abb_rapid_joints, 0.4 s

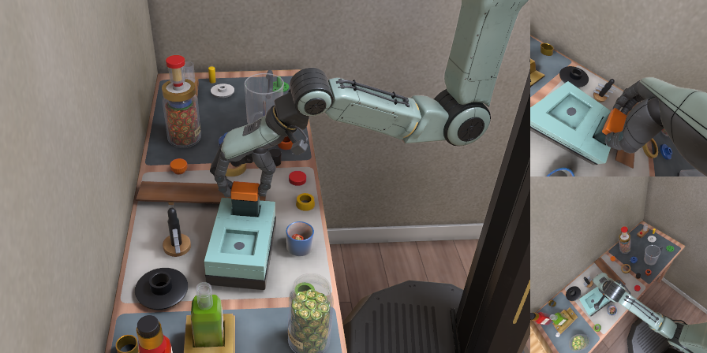R joints -22 -5 120 -13 -79 20, 514 146 137, 3 0 -100, 100 1 3, 49, tips 20 20 148, 31 88 150, 9 88 150, -14 52 67. Torso joints 743. Base. Camera 337 1094 967, 11 -76 -64, -99 -13 -1
MoveAbsJ [-22.1,-4.6,120.3,-13.3,-79.2,19.8], vmax, fine, tool0;
g_MoveTo 49.3;
Set_thumb [20.1,19.7,148.5];
Set_index [31.3,88.0,150.0];
Set_middle [8.5,88.0,149.7];
Set_ring [-13.6,52.2,67.4];
Set_torso [742.9];
Set_base [0.0,0.0,0.0];

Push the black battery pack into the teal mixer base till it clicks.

MoveAbsJ [-22.0,-5.6,115.9,-13.5,-73.9,21.0], vmax, fine, tool0;
g_MoveTo 34.8;
Set_thumb [24.3,61.8,135.6];
Set_index [28.8,65.2,144.1];
Set_middle [7.4,66.3,141.8];
Set_ring [-13.6,52.3,67.4];
Set_base [0.1,0.0,0.0];
